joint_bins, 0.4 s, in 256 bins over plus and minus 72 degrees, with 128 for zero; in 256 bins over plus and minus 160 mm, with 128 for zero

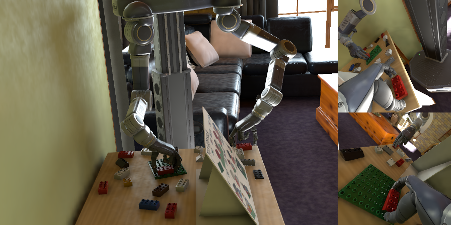R joints 86 4 -60 84 40 -97 -104, 340 -241 25, -1 1 -100, 19 98 1, 63, tips 15 3 124, 24 81 125, 7 81 125, -10 43 56, -22 42 51. L joints 65 54 -122 88 93 -55 -90, 306 141 29, 0 0 -100, 36 93 0, 74, tips 15 -2 124, 24 -91 125, 6 -92 125, -10 -40 66, -22 -39 59. Torso joints 649. Base. Camera 1775 -781 777, -88 35 -32, 39 92 -8

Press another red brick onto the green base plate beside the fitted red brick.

127 130 128 131 130 125 131 206 128 125 128 128 137 128 128 136 128 128 127 132 127 127 131 128 127 128 126 128 128 127 147 128 125 128 128 133 128 128 133 128 128 128 128 128 128 128 128 128 128 128
